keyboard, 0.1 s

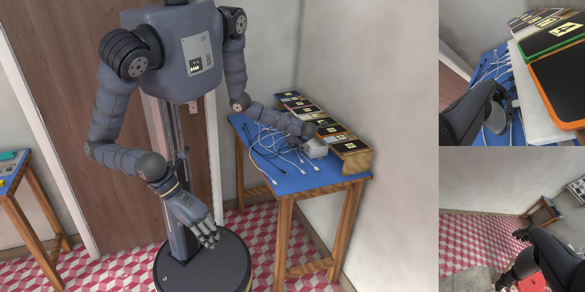R -92 621 547, 0 100 0, 88 0 -48, 96, tips 15 -12 123, 21 106 124, 4 106 125, -13 107 122, -28 104 102. L 341 815 1196, 17 98 14, 42 6 -91, 0, tips 14 -44 105, 19 -51 107, 7 -45 62, -10 -43 56, -22 -42 51. Base. Camera 830, -3 54 84, 100 5 0

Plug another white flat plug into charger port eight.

L> a5 s2 thumb -2 14 11 index -3 -14 11 middle 0 1 3 ring 0 1 2 little 0 0 2
